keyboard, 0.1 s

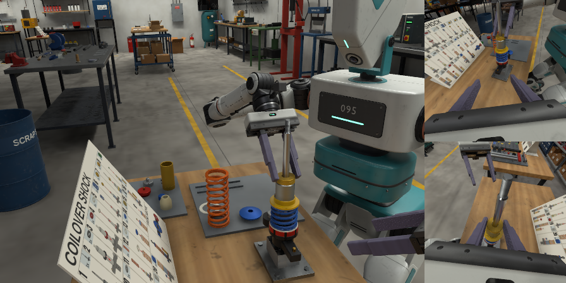R 161 380 721, 15 71 -69, -98 0 -21, 45. L 278 410 522, -55 57 61, 74 0 67, 88. Base. Camera 1357, -2 37 93, 100 4 0

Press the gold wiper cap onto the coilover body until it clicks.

R> r1 x10
